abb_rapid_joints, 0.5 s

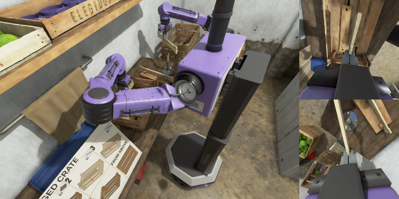R joints 76 64 118 98 -42 -136 -65, 508 -349 1082, -1 0 -100, 53 85 0, 6. L joints 128 58 52 121 -49 -91 8, 429 225 1030, 0 -1 -100, -96 -27 0, 6. Torso joints 802. Base. Camera -93 597 1628, 45 -50 -74, -80 -59 -10
T_ROB_R: MoveAbsJ [76.5,63.6,118.4,97.8,-42.3,-136.3,-64.5], vmax, fine, tool0;
T_ROB_R: g_MoveTo 6.0;
T_ROB_L: MoveAbsJ [128.0,58.1,52.0,121.4,-48.6,-90.5,7.5], vmax, fine, tool0;
T_ROB_L: g_MoveTo 6.0;
Set_torso [801.9];
Set_base [0.0,0.0,0.0];

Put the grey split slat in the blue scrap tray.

T_ROB_R: MoveAbsJ [76.6,63.7,118.3,97.8,-42.1,-136.5,-64.4], vmax, fine, tool0;
T_ROB_R: g_MoveTo 0.2;
T_ROB_L: MoveAbsJ [127.1,70.0,49.3,107.3,-50.3,-97.6,-14.2], vmax, fine, tool0;
T_ROB_L: g_MoveTo 0.2;
